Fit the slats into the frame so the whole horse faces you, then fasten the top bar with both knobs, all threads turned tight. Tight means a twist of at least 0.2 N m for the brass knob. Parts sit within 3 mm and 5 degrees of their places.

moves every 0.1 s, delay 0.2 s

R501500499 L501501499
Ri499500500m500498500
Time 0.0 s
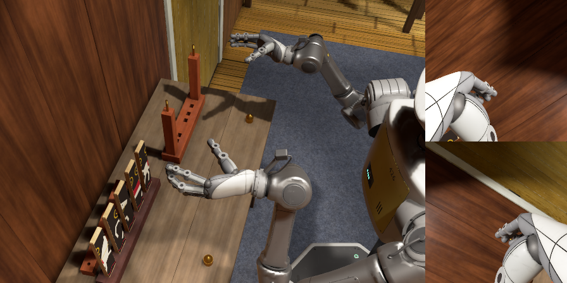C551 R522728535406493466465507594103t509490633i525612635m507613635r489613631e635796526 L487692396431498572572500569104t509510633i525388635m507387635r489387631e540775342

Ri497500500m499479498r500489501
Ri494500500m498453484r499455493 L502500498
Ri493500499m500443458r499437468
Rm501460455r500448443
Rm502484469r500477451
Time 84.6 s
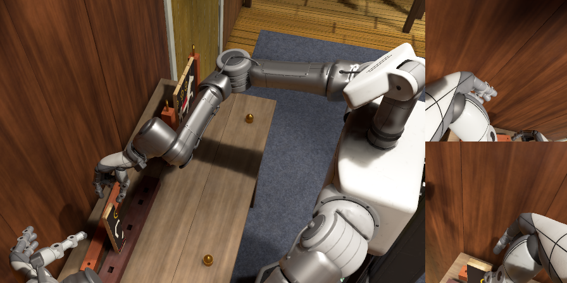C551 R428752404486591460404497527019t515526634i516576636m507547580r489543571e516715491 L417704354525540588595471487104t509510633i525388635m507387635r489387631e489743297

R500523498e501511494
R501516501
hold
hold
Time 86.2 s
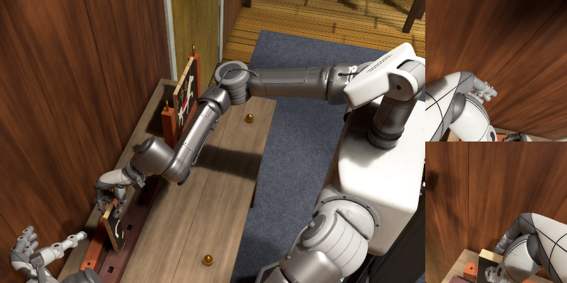C551 R427762401485591460404496527005t516534634i517564636m507547580r489543571e515721485 L417704354525540588595471487104t509510633i525388635m507387635r489387631e489743297

Rt501515495i502484494m500500498r500500498
Rt504531487i506470485m500500496r500500497
Rt506541478i509461475r500500497
R502496500t505540479m500500497r500500497
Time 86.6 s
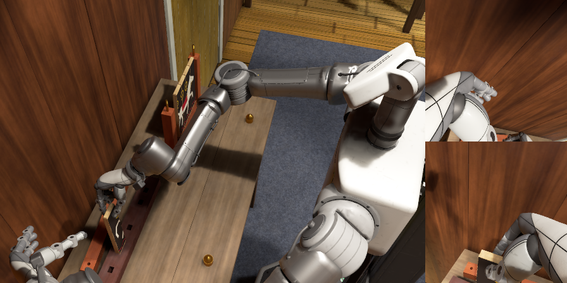C551 R427762401485591460404496527001t516536634i517561636m507547579r489543570e515721485 L417704354525540588595471487104t509510633i525388635m507387635r489387631e489743297

R502491500t505541479i509461476m500500497r500500497
R502484501t505541479m500500497r500500497
R501480501t505540479i509460476m500500497r500500497
R501480501t505540479m500500497r500501497
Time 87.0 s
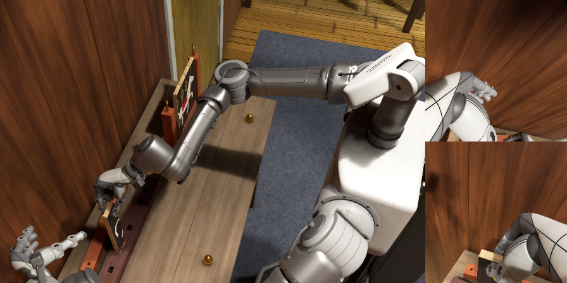C551 R427760401485591460404496527000t516537634i517560635m507547575r489543566e515720485 L417704354525540588595471487104t509510633i525388635m507387635r489387631e489743297

R502483502t505540479m500500497r500501497
R506490508t505540479i509460475m500500497
R511496516t505539480m500500497r500501498e505494517
R518499527t505540480m500501498
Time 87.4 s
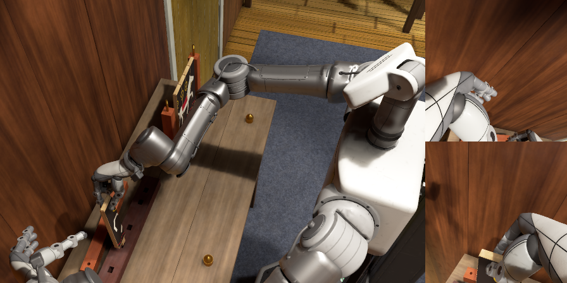C551 R427752401485591460404496527000t516538634i517561635m507547571r489544562e515716486 L417704354525540588595471486104t509510633i525388635m507387635r489387631e489743297

R522499536t505540479m500501498r500501499
R526499543t505540479r499502499
R529499547t505540479e526499545
R530500549t505540479e529495546
